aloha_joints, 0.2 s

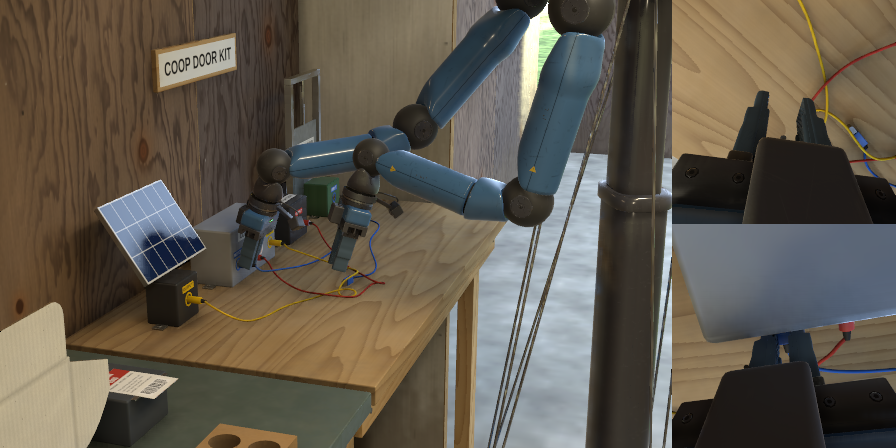R joints -14 36 50 -11 -71 39, 679 -112 55, 28 -12 -95, -39 -92 1, 14. L joints -28 7 100 -10 -92 33, 494 37 94, 31 4 -95, 12 -99 0, 30. Torso joints 801. Base. Camera 628 2016 732, -6 -96 -27, -100 7 -1
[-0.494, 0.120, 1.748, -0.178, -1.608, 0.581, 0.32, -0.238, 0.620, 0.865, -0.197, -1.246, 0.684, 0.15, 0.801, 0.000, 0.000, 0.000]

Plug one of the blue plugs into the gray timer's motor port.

[-0.493, 0.126, 1.737, -0.177, -1.606, 0.580, 0.32, -0.225, 0.668, 0.773, -0.199, -1.194, 0.680, 0.00, 0.801, 0.000, 0.000, 0.000]
